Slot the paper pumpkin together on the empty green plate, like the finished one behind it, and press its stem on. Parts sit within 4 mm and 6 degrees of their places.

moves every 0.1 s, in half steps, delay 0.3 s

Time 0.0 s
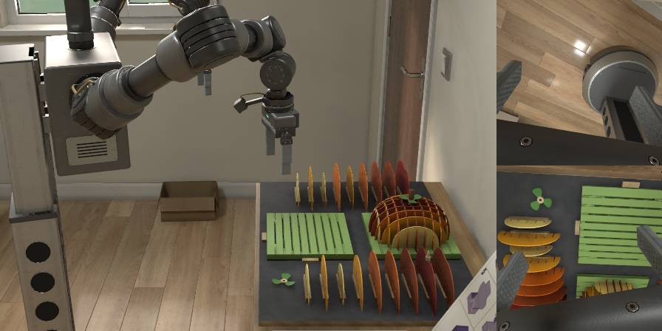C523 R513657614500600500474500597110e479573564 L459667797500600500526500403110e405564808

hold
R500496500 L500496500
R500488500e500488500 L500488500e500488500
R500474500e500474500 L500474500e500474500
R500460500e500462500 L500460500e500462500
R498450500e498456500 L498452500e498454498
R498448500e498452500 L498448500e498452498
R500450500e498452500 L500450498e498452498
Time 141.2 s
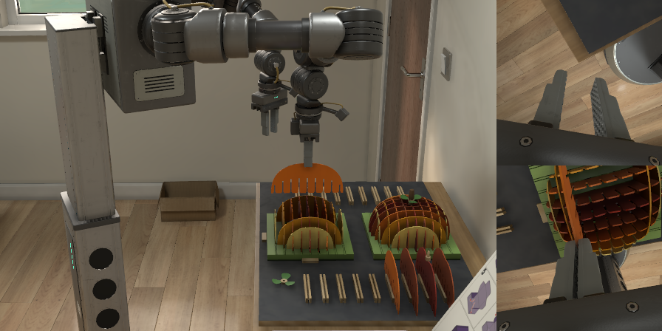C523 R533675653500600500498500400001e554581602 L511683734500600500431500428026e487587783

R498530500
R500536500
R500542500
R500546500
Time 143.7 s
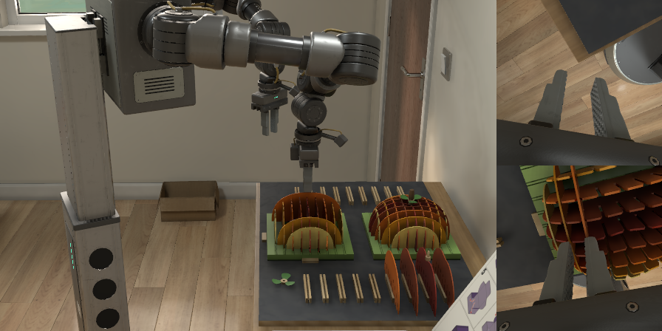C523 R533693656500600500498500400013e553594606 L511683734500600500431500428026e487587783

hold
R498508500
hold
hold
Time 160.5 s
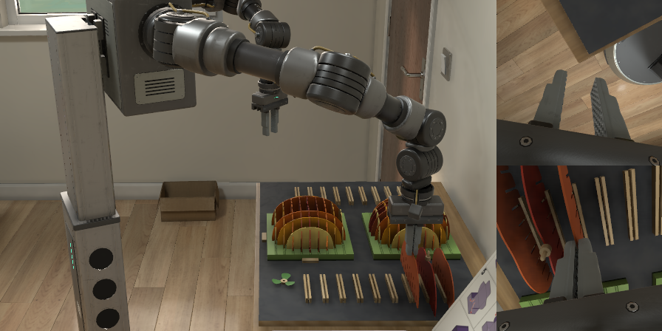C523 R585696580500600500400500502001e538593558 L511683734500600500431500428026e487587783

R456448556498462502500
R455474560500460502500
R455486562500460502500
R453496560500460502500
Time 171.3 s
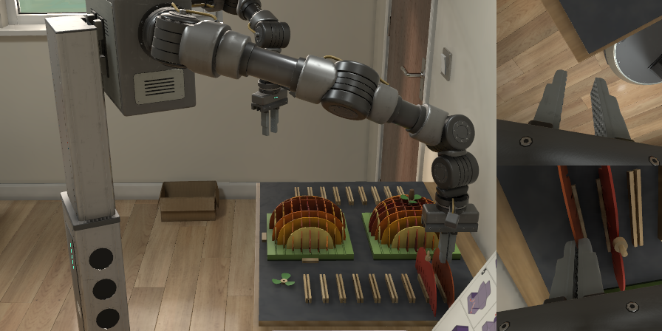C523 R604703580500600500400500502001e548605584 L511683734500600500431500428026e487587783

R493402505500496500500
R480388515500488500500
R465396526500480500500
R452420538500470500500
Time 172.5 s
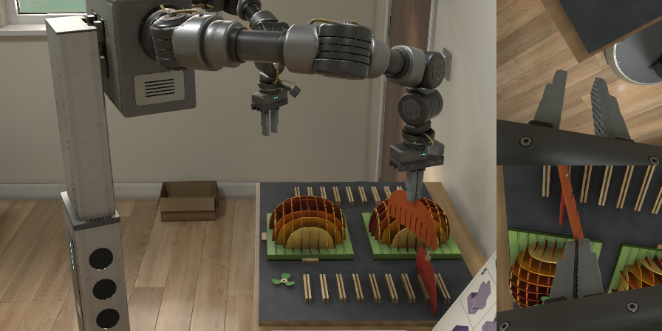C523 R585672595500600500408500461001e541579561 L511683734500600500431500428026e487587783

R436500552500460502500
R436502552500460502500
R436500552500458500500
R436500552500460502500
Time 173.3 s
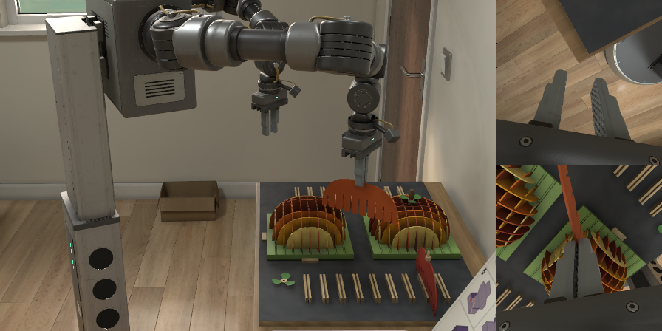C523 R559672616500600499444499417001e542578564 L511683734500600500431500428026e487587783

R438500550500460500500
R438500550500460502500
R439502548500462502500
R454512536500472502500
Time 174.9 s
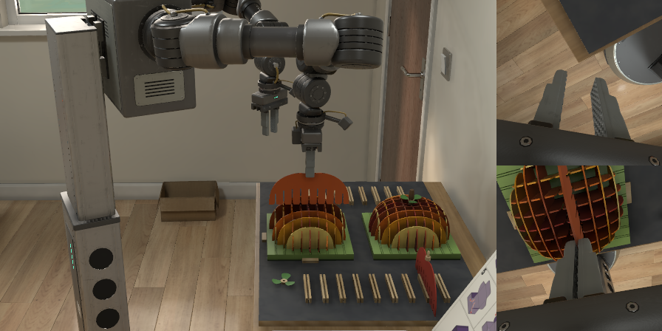C523 R533676637500600500498500400001e551581586 L511683734500600500431500428026e487587783

R500540500
R500542500
R500544500
R500544500
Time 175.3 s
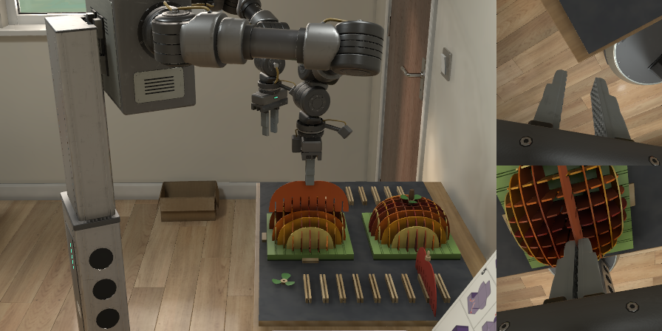C523 R533682637500600500498500400001e551585587 L511683734500600500431500428026e487587783

R500542500
R500538500
R500528500
hold
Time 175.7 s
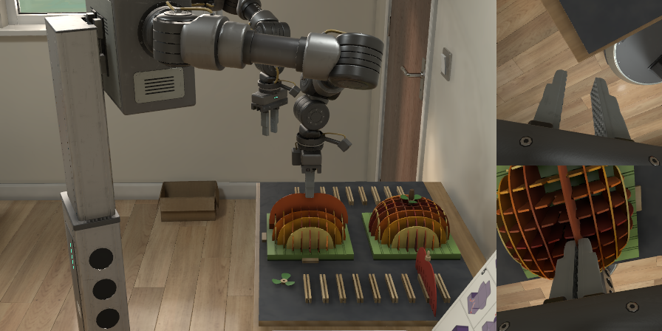C523 R533690637500600499498499400001e551592587 L511683734500600500431500428026e487587783

hold
hold
R500500500500500500512
hold
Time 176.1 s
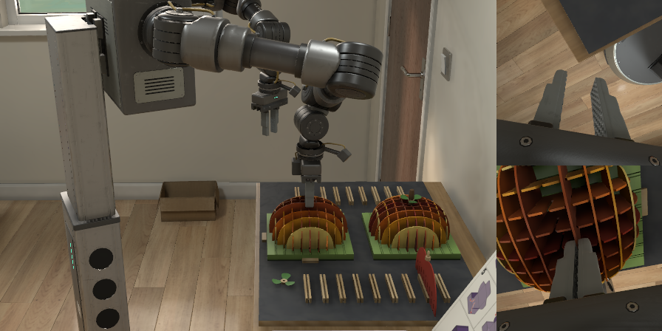C523 R533696637500600499498499400001e551596588 L511683734500600500431500428026e487587783

hold
hold
hold
R500490500
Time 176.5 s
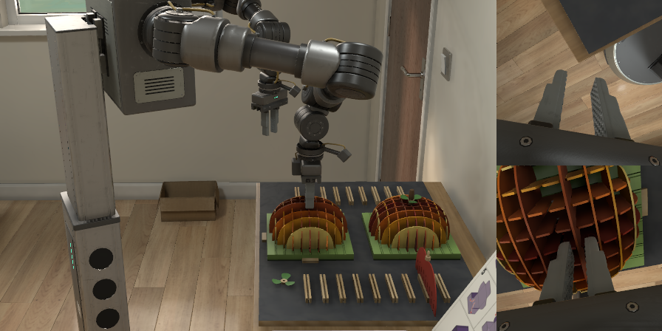C523 R533696637500600499498499400013e551596588 L511683734500600500431500428026e487587783

R500482500
R499484510
R498494520
R498508518e507502521
R501516508e503506512
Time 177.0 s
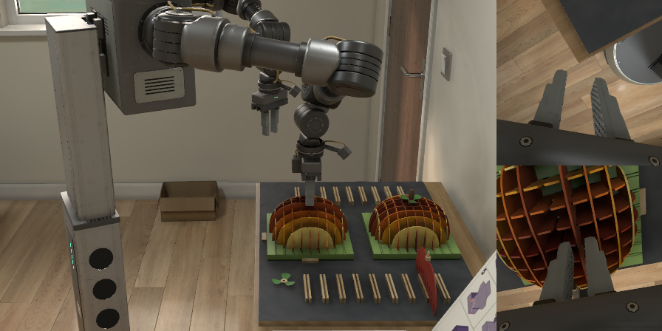C523 R533694637500600500498500400013e551595587 L511683734500600500431500428026e487587783

R500520502
R500520500
R500516498
hold
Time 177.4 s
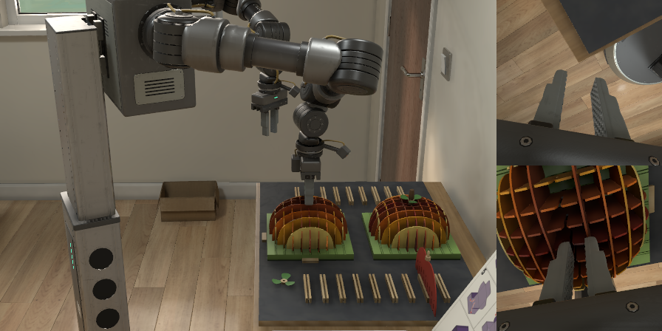C523 R533695640500600499498499400013e552595591 L511683734500600500431500428026e487587783

hold
hold
hold
R500490498
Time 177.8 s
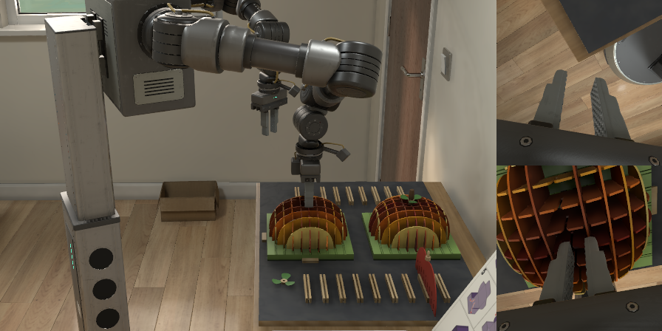C523 R533697640500600499498499400013e552596591 L511683734500600500431500428026e487587783

R503474496502502500500
R518464484502512500500
R534466468500526500513
R547480454500536500500
R552492447500538500500
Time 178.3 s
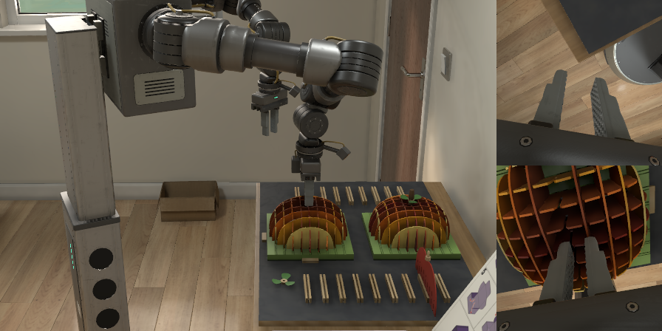C523 R533694640500600500498500400013e552595591 L511683734500600500431500428026e487587783

R554500445500538500500
R556500447500540500500e482486452
R556500447500542500500e483486456
R552500449500540500500e481496458
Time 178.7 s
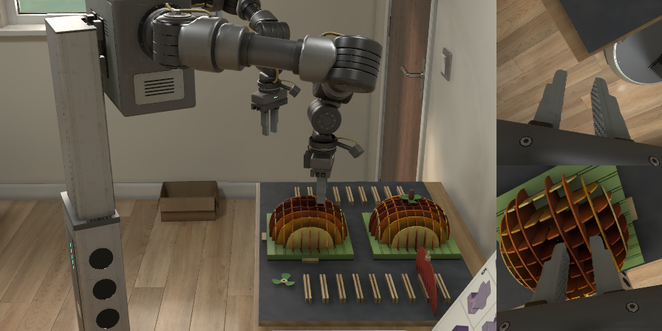C523 R542690631500600500476500403026e549591579 L511683734500600500431500428026e487587783

R554500449500540500500e481502462
R554498447500538498500e484498470
R554502445500540498500e484496470
R554500447500540500500
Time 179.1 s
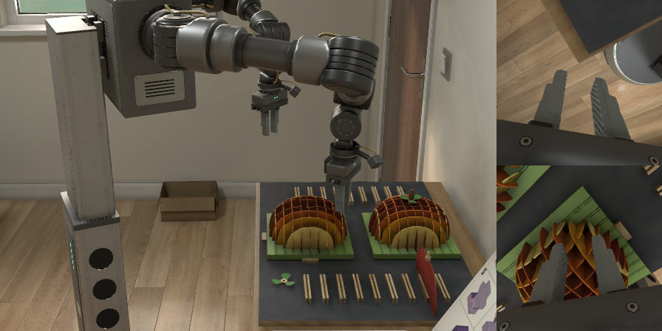C523 R553690621499600500449500414026e545589569 L511683734500600500431500428026e487587783

R554500449500540500500
R554498447498540500500
R554500447498540498500
R554500447500540498500
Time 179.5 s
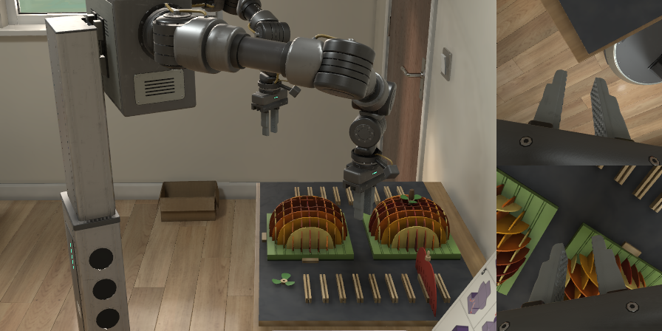C523 R564690610500600500428500431026e542588563 L511683734500600500431500428026e487587783

R554500447500540500500
R554500447500540500500
R552500449500538500500
R554498449500538498500
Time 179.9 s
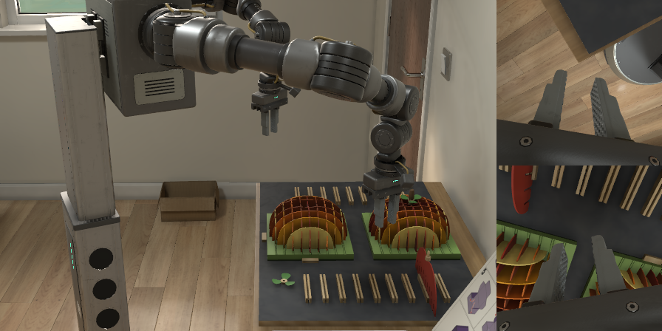C523 R575690599500600500411500454026e540589561 L511683734500600500431500428026e487587783

R552498449500540498500
R550502450498538500500
R536512463498528500500
R522520479500516500500
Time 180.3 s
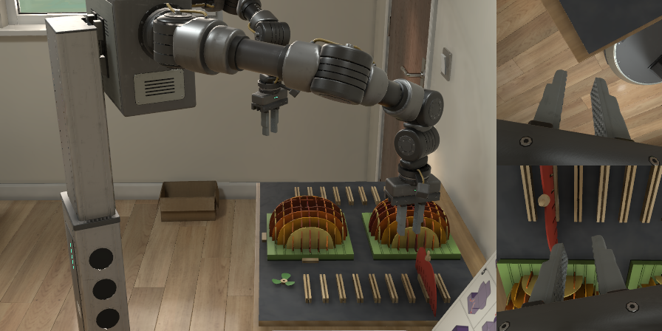C523 R586690588500600500402500481026e540590561 L511683734500600500431500428026e487587783

R509516491
R504506498
hold
hold
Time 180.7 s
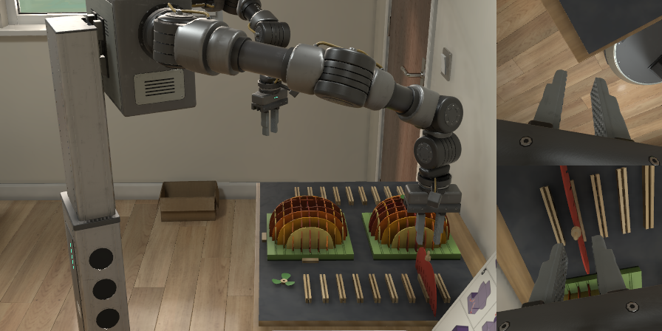C523 R594692580499600500400499501026e542593566 L511683734500600500431500428026e487587783

hold
R500512500500500498490
R500524502
R498532500
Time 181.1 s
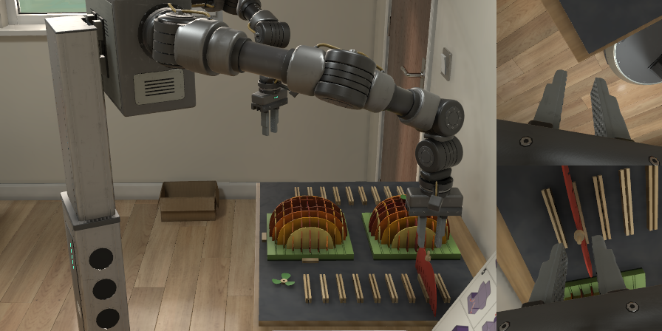C523 R594693580499600500400499502026e543594566 L511683734500600500431500428026e487587783

R500528502e508512513
R500518502
hold
hold
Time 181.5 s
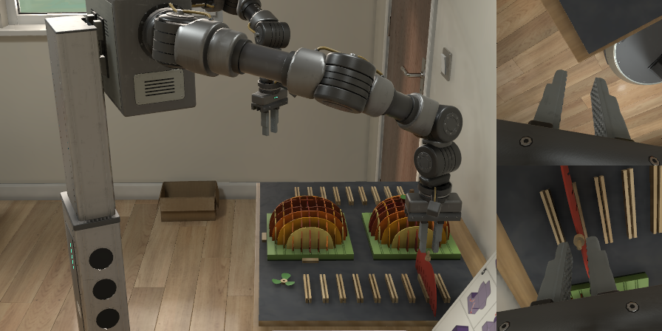C523 R595697580500600500400500502016e543597567 L511683734500600500431500428026e487587783

R498500498500500500484
hold
hold
hold
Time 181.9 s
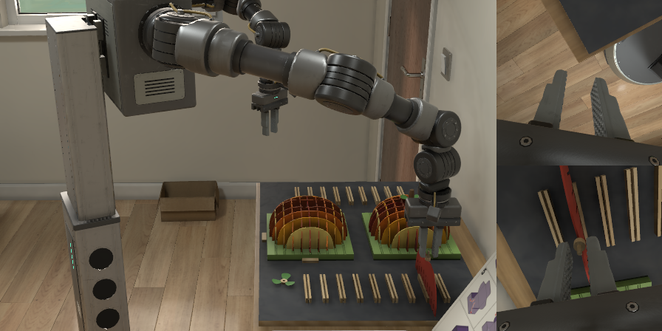C523 R595699580500600500400500502016e543597568 L511683734500600500431500428026e487587783

hold
hold
hold
hold
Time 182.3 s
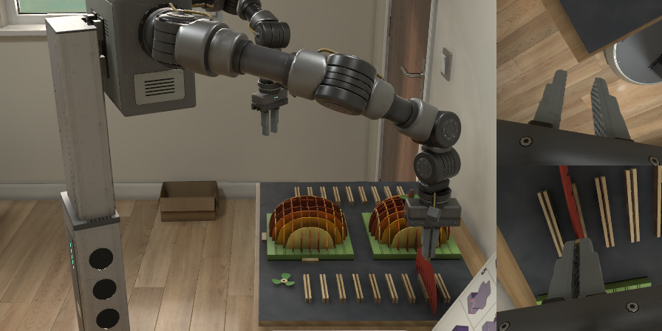C523 R595700580500600500400500502004e543597568 L511683734500600500431500428026e487587783

R500482500
R500460500
R498428502
R495402507500496500500
R482392518500488500500
R469398530498478502500
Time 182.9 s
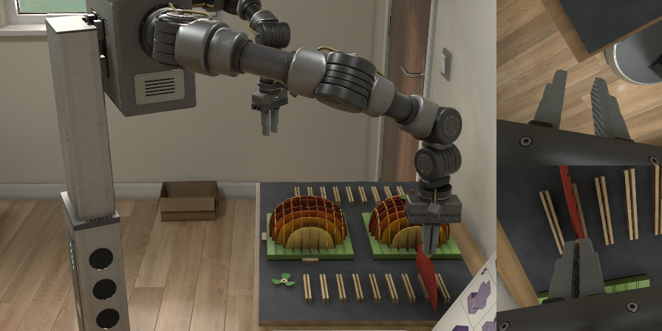C523 R595696580500600500400500502004e543595567 L511683734500600500431500428026e487587783

R457422543498468502500
R450448552500462502500e488466481
R444474555500460502500e490476485
R444488555500460502500
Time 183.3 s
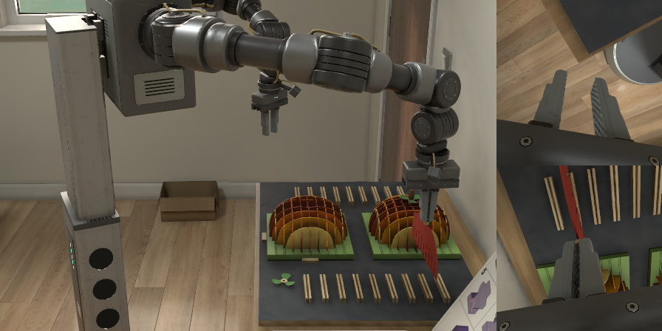C523 R591676583501600500400501494004e540584560 L511683734500600500431500428026e487587783

R444498557500460502500
R444500557502460500500
R444500555502460500500
R444500555500460500500
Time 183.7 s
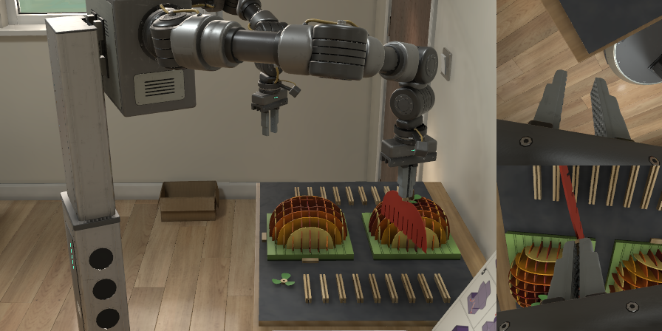C523 R581669594500600499406500467004e538579557 L511683734500600500431500428026e487587783

R444500555500460502500
R444500557500460502500
R444500557500460502500e517492526
R444500557500460500500e518492532
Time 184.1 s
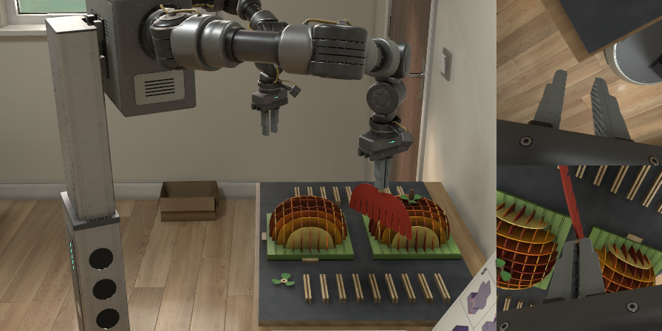C523 R570669605501600500419500442004e538579558 L511683734500600500431500428026e487587783

R446500555500460500500e521478538
R444502553500460502500e521480544
R446496555500460502500
R444502555500460500500
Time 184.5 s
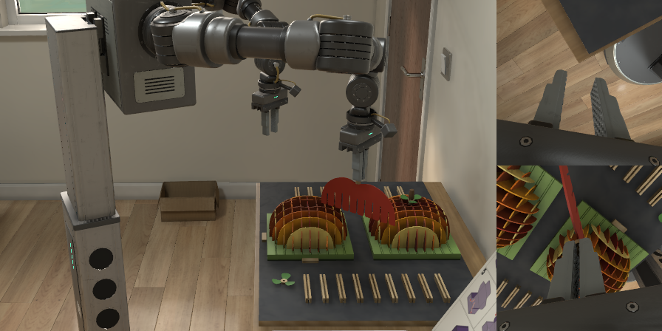C523 R558669617500600500438500421004e542578564 L511682734500600500431500428026e487587783

R444500557500460500500
R444500555500460500500
R446500555500460502500
R448502553500462502500e520496564
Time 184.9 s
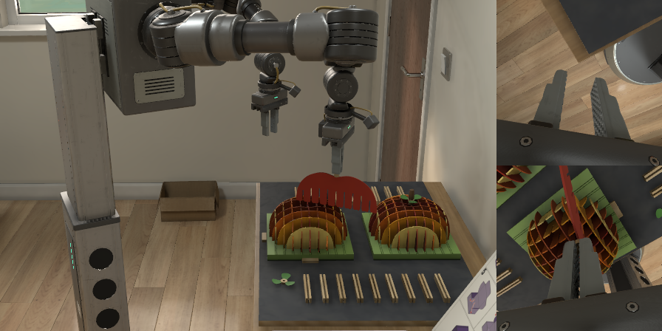C523 R547669628500600500463500407004e546575574 L511683734500600500431500428026e487587783

R460510539502472502500
R478518521500484500500
R491516507500494500500
R498508502
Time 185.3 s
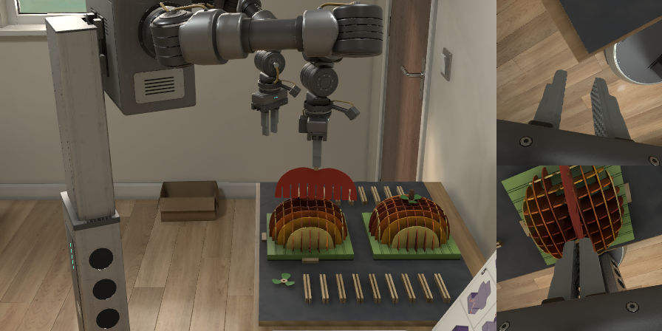C523 R536669640500600499491499400004e551575587 L511683734500600500431500428026e487587783

hold
hold
hold
R500508500
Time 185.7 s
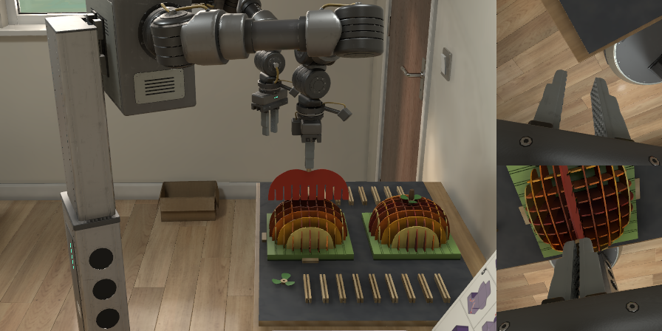C523 R533672642500600500498500400004e552577592 L511683734500600500431500428026e487587783

R500516498
R500522498
R500522500
R500530500
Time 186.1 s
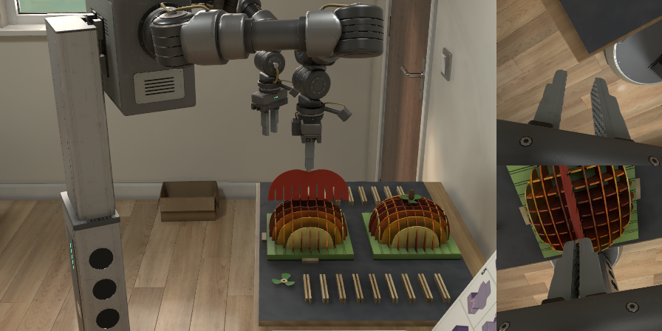C523 R533672643500600500498500400004e552577592 L511683734500600500431500428026e487587783

R500536500
R498542500
R498544500
R500544498
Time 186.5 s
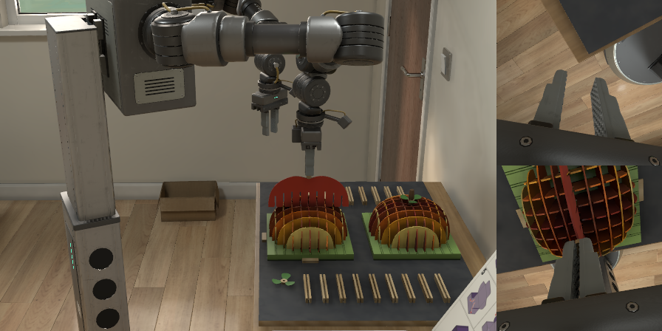C523 R533677642500600500498500400004e552581592 L511683734500600500431500428026e487587783

R500542498
R500542500
R500542500
R500538500e501520506
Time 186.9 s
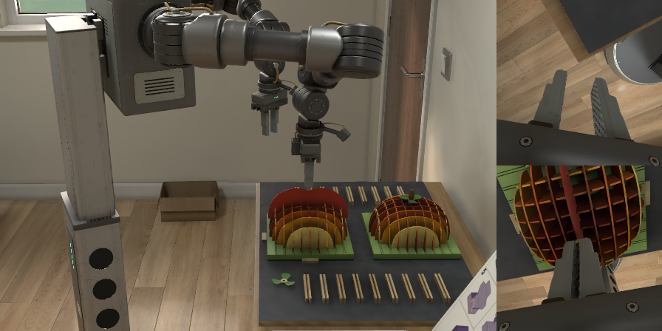C523 R533686642500600500498500400004e553588593 L511683734500600500431500428026e487587783

R500532500
R500520500
hold
hold
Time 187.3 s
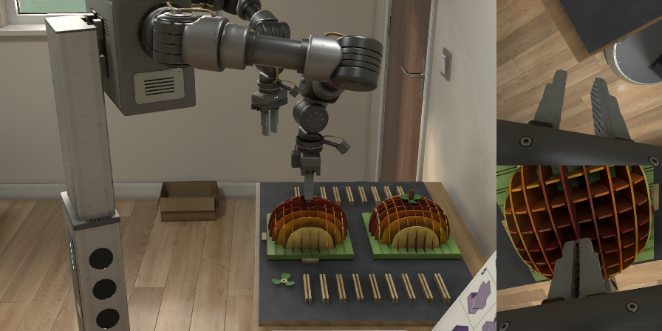C523 R533694642500600500498500400004e552594593 L511683734500600500431500428026e487587783

hold
R500508498500500500511
hold
hold
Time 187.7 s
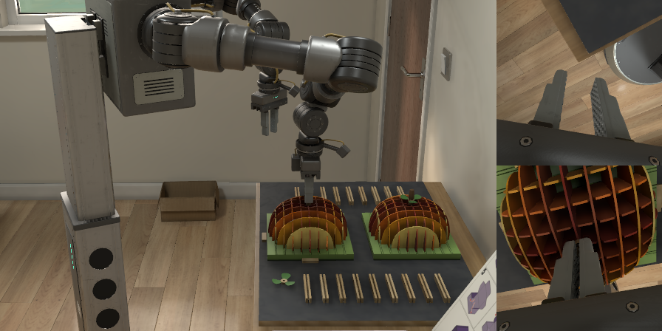C523 R533695642500600500498500400004e552595594 L511683734500600500431500428026e487587783

R500504502
R500502502
R500488502
R500466500
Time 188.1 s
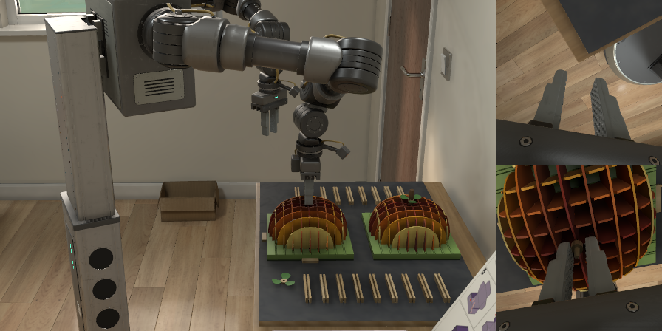C523 R533696642500600500498500400014e552595594 L511683734500600500431500428026e487587783

R497436490500494500500
R491418473500488500540
R481436446500476500540
R474468420500468500540
R470492405500462500528
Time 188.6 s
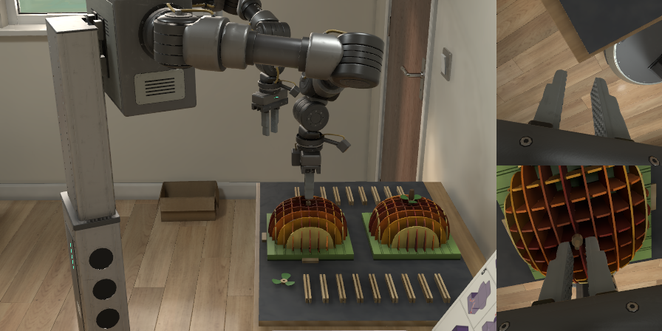C523 R533689642500600500500500400015e552590592 L511683734500600500431500428026e487587783

R470502403500460500500
R470516405500460500500e454510401
R471532407500460500500
R474554417500464500500
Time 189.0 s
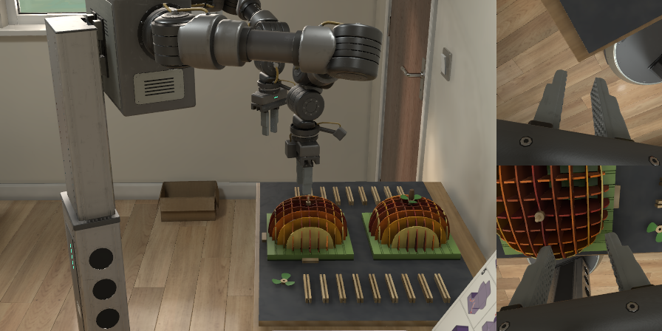C523 R528681627500600500520500402058e548585577 L511683734500600500431500428026e487587783

R477576426498468500500
R479588430498470500500
R480590432500472500500
R480586434502472500500
